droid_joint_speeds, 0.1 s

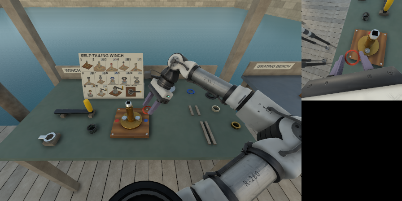R joints 76 100 -80 110 -44 86 -73, 630 -35 180, -19 54 -82, 95 33 0, 46. Torso joints 593. Base. Camera 253 -8 570, 73 -7 -68, -10 -99 0

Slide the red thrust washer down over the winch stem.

[-0.50, 0.19, -0.02, -0.17, -0.05, -0.43, 0.63, 0.67, -0.002, 0.000, 0.000, 0.00]
